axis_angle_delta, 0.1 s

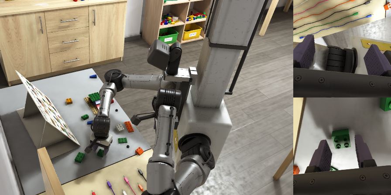R 427 -23 41, 0 0 -100, 94 -35 0, 46. L 200 222 427, 1 1 -100, 1 -100 -1, 94. Base. Camera 351 903 1182, -9 -76 -64, -99 2 11

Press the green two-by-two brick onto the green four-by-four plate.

right position: 0.0 0.0 -1.4; rotation: 0.73 -0.02 0.68 0.1
left position: 0.0 0.0 0.0
base: 0.0 0.0 0.0
